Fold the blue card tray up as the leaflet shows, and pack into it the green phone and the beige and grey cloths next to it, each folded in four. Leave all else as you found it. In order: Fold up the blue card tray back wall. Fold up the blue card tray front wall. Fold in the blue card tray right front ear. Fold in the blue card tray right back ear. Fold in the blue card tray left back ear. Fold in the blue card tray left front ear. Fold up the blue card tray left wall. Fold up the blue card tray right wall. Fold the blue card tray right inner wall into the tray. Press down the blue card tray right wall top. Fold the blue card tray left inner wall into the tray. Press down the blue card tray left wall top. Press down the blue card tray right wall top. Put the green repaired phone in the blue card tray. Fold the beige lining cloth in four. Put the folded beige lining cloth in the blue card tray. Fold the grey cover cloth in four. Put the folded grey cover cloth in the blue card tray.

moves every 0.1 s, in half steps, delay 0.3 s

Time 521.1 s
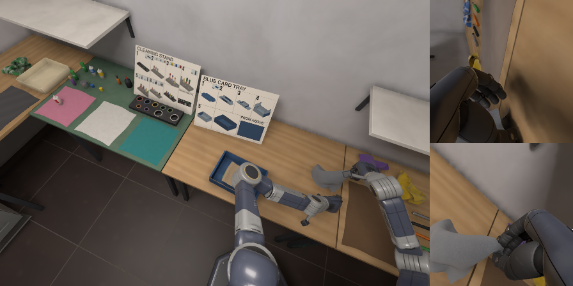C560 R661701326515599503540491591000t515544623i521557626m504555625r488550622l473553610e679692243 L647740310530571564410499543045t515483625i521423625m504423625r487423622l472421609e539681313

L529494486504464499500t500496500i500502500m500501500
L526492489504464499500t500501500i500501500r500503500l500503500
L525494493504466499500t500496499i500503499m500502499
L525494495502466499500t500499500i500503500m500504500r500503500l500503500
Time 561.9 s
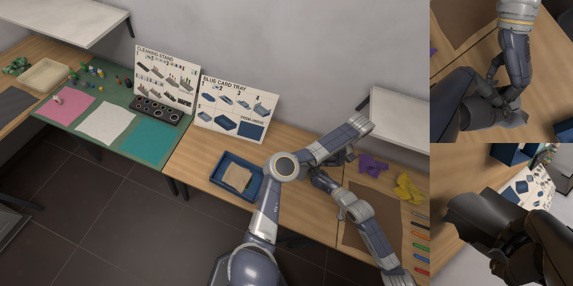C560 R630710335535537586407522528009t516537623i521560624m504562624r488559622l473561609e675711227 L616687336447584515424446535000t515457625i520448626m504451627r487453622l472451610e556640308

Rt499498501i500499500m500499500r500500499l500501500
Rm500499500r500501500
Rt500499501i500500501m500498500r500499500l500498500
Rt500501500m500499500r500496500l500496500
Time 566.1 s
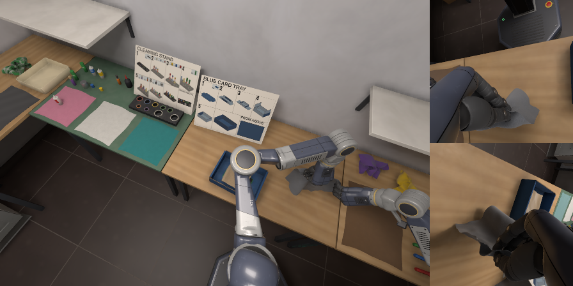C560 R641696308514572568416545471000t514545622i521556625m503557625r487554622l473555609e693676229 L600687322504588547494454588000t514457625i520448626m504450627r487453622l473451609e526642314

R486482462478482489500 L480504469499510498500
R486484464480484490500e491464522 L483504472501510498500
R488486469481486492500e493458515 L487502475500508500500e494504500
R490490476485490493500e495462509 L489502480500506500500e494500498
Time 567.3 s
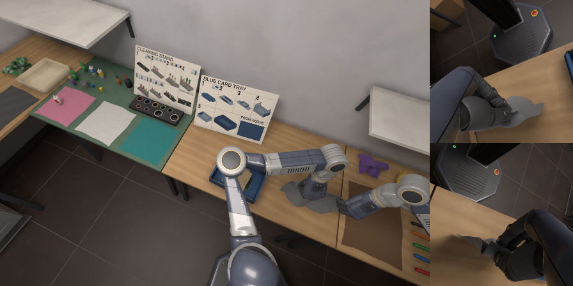C560 R636689293512588546434542438000t514545622i521556624m504556624r488553622l473555609e691658237 L594689311514588544509454588000t514457625i520448626m504450627r487453622l473452609e519643313

hold
hold
hold
hold
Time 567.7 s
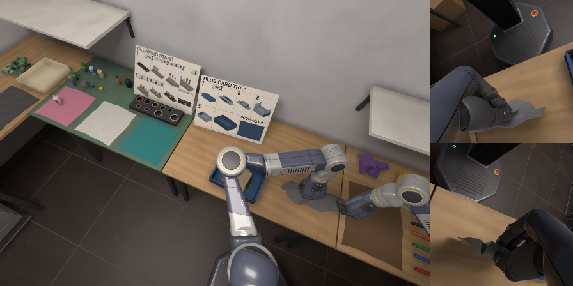C560 R636689293512588546434542438000t514545622i521556624m504556624r488553622l473555609e691658237 L594689311514588544509454588000t514457625i520448626m504450627r487453622l473452609e519643313

hold
hold
hold
hold
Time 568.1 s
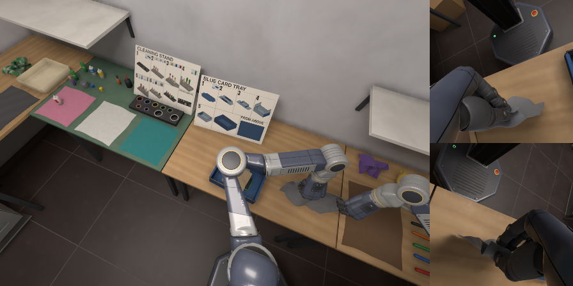C560 R636689293512588546434542438000t514545622i521556624m504556624r488553622l473555609e691658237 L594689311514588544509454588000t514457625i520448626m504450627r487453622l473452609e519643313

hold
hold
hold
hold
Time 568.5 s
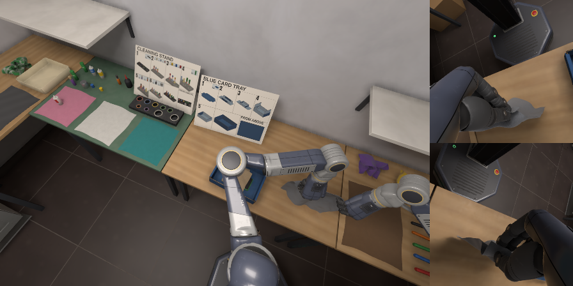C560 R636689293512588546434542438000t514545622i521556624m504556624r488553622l473555609e691658237 L594689311514588544509454588000t514457625i520448626m504450627r487453622l473452609e519643313

hold
hold
hold
hold
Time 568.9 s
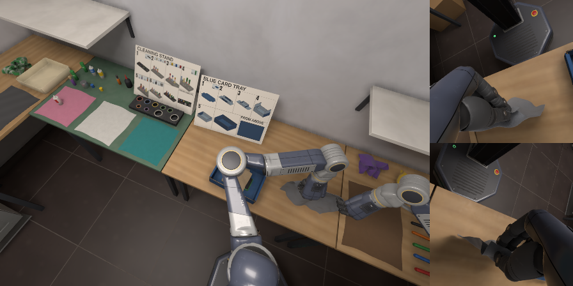C560 R636689293512588546434542438000t514545622i521556624m504556624r488553622l473555609e691658237 L594689311514588544509454588000t514457625i520448626m504450627r487453622l473452609e519643313

R500504500 L498504499
R502510501 L499510504
R503518503 L500518506
R504524507 L502524509
R505528512 L503526511501500498500
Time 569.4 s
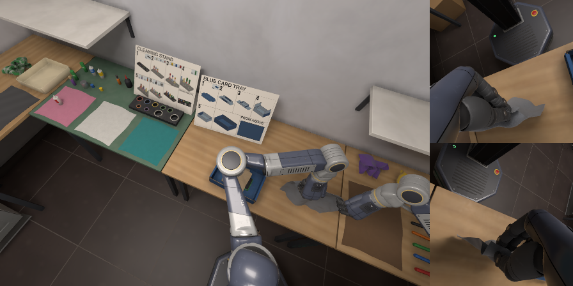C560 R636690293512588546434542438000t514545622i521556624m504556624r488553622l473555609e691659237 L594690311514588544509454588000t514457625i520448626m504450627r487453622l473452609e519643313

R506528514502500499500 L504528516502500499500
R509526517 L507528519504500499500
R511526520504500499500 L509526519503500497500e508510502
R510526522 L510526522503500497500e508510502
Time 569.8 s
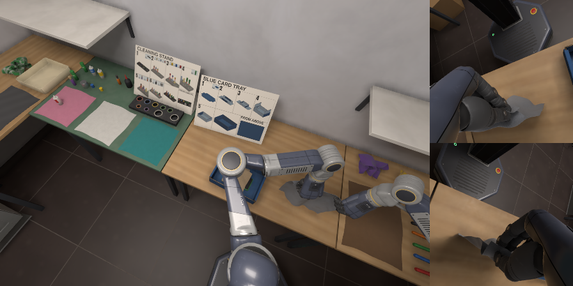C560 R637696296512588546434542438000t514545622i521556624m504556624r488553622l473555609e691663237 L595696314514588545509454588000t514457625i520448626m504450627r487453622l472451609e519647314

R510526522502500499500 L510526524e510512503
R510526522503500497500 L510526524502502499500
R508524521 L508524521
R508524521504502499500e496504505 L508522521503500497500
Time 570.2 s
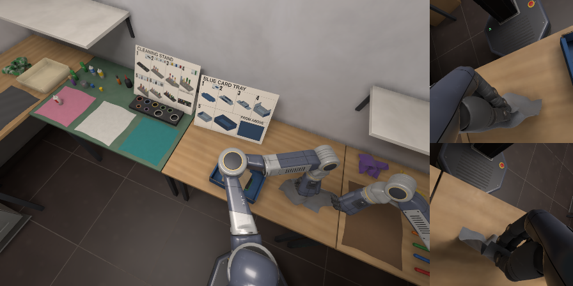C560 R639701300513587548434544439000t514545622i521556624m504556624r488553622l473555609e691665238 L597701319515587547508452587000t514457625i520448626m504450627r487453622l472451609e520649315

R510524522 L508522521505500497500
R512522522502500499500 L508524521
R510524522502500499500 L510524522502500499500
R510526522504500499500 L510524524502500499500
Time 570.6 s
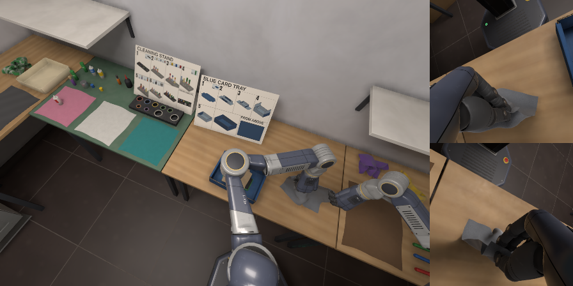C560 R641708307514585550435546440000t514545622i521556624m504556624r488553622l473555609e690668239 L600707325516586548508450586000t514457625i520448626m504450627r487453622l472451609e522652316

R512526522504500499500 L510526524502500499500
R510526522502500499500 L510524522503500497500
R510524522502500499500 L508524521503500497500
R509520519502500499500t503513495 L506522521e508508500
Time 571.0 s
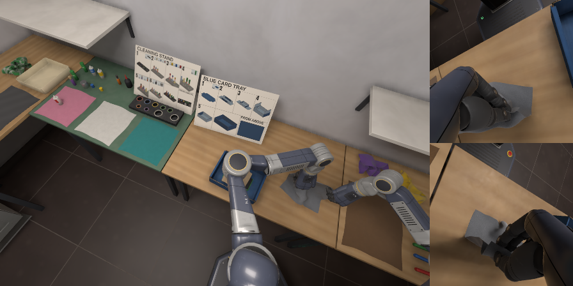C560 R644713312515584552435548441000t514545622i521556624m504556624r488553622l473555609e689671240 L602713330517585550508448585000t514457625i520448626m504450627r487453622l472451609e525656316

R507518517502500499500 L506518516502502499500
R507514512502500499500 L503514509502502499500
R505508506r500499500 L502510507502500499500
R501504502t503513494l500499500
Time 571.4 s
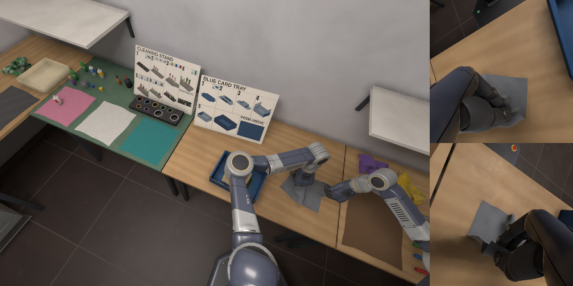C560 R646718317515583553435549441000t514545622i521556624m504556624r488553622l473555609e687672242 L604718335518584551507447584000t514457625i520448626m504450627r487453622l472451609e527658316

hold
hold
hold
hold
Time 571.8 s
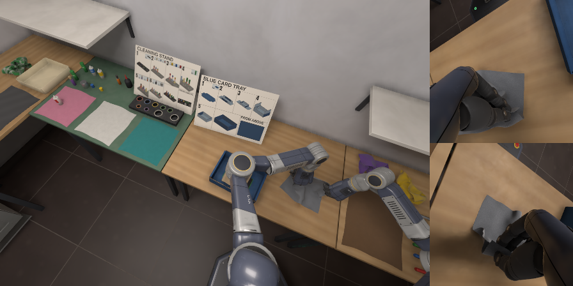C560 R647721319516583554436550442000t514546622i521556624m504557625r487553622l472555610e687673243 L605721337518583552507446584000t514457625i520448626m504450627r487453622l472451609e528659316

R501498498
R499496496 L499496498
R498490493 L496490493499500502500
R495482488 L493484488
R492474479498500501500 L491474481499500504500
R489466474496500501500 L489466476500500508500
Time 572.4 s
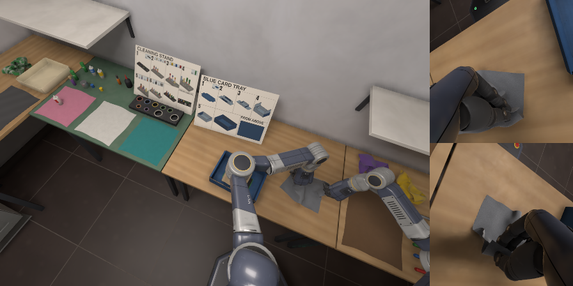C560 R647720319516583554436550442000t514546622i521556624m504557625r487553622l472554610e687673242 L605720336518583552508446584000t514457625i520448626m504450627r487453622l472451609e528658316

R488458471496500501500e504478499 L488462471500500508500
R486456469496500501500e505474497 L486458469498500508500e503470497
R485458468494500500500e506480495 L485456468497498510500
R485458468494500500500e502478501 L485456466499498510500
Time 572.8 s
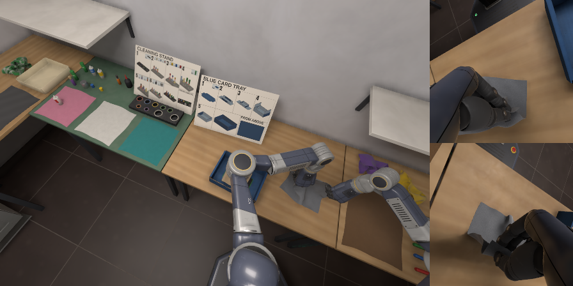C560 R645713313515584552436548441000t514546622i521556624m504557625r488553622l472554610e688670241 L603713332514584552510447584000t514457625i520448626m504450627r487453622l472451609e528655316

R487456467495500503500 L488456465500500508500
R487454467495502503500 L488454465500498508500
R485454466496502501500 L486454464499498510500
R484456464496500501500 L486456464499498510500
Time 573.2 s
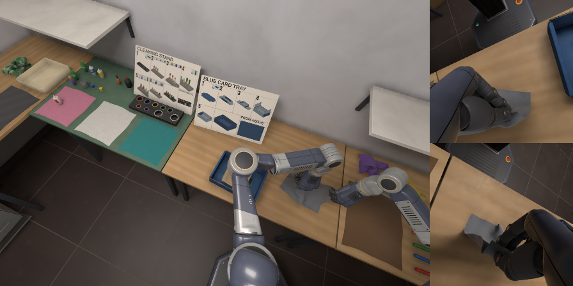C560 R642705307515586549436546439000t514546622i521556624m504557625r488553622l473554610e689666241 L600705325508585551513448584000t514457625i520449626m504450627r487453622l472452609e528649315

R484462462494500500500 L484462462499498510500e506472493
R484468462496502501500e504476493 L483468459499498510500e506474493
R481476459496502501500e507468485 L481476461498498508500e501486496
R480484454496500501500e508468481 L481484459498498506500e499490498
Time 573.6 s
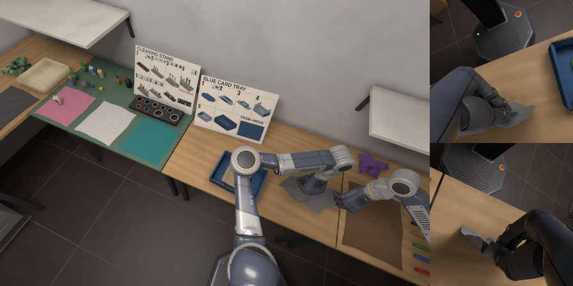C560 R639695300514588545435543438000t514546622i521556624m504557625r488553622l473554610e690662239 L597695318501586551515450585000t514457625i520449626m504450627r487453622l473452609e529644314

R479488452493500502500e507478483 L478488456498498508500e499490498
R479490452 L478490454498498508500e497490497
R478494454496500501500 L480492454498498506500e497492497
R481496459496500501500 L481494459e496496499
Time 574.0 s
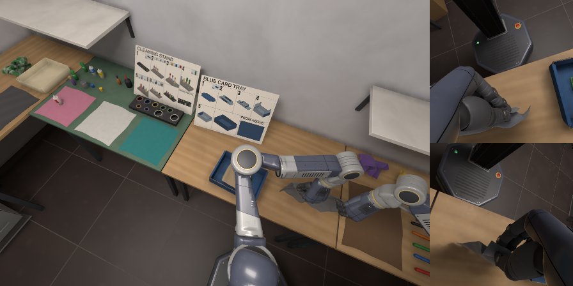C560 R635690289514590541434540436000t514546622i521556624m504557625r488553622l473554610e692654235 L592690307494587550517452586000t514457625i520449626m504450627r487453622l473452609e529638313

R486496469 L485498468497500503500e496496499
R490498478498500499500i500490497 L487500479e498500499
L493500489
hold
